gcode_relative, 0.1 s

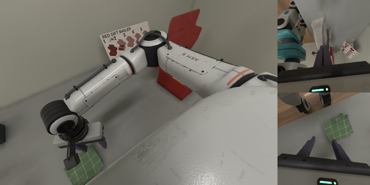R 336 27 91, 0 -1 -100, 43 90 0, 68. L 359 330 369, 4 -71 -71, 100 6 0, 2. Base. Head -36 50. Camera 132 -45 581, 52 -38 -77, -59 -81 0

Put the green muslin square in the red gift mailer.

T1 G91 G1 X-1.3 Y9.6 Z-4.4 A0.0 B-0.1 C3.5 S70.6
T2 G91 G1 X0.0 Y0.0 Z0.0 A0.0 B0.0 C0.0 S0.2
